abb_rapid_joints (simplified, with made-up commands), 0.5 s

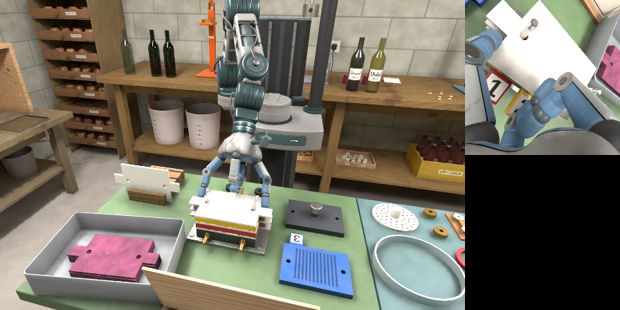R joints 94 -117 30 110 14 4 108, 560 -43 84, 62 -1 -79, -2 -100 0, 139, tips 0 -79 159, -23 0 97, 0 80 159, 14 0 130. Torso joints 546. Base. Camera 1117 77 510, -86 -19 -48, -22 98 1
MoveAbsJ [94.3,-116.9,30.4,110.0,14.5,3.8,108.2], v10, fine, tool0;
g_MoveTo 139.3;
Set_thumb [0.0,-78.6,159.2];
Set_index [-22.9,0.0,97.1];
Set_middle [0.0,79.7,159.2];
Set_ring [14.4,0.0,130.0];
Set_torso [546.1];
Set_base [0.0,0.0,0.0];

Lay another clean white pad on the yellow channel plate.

MoveAbsJ [94.2,-116.9,30.4,109.9,14.5,4.0,108.1], v10, fine, tool0;
g_MoveTo 159.9;
Set_thumb [0.0,-92.1,158.7];
Set_index [-23.7,0.0,98.4];
Set_middle [0.0,88.5,158.0];
Set_ring [16.7,0.0,127.7];
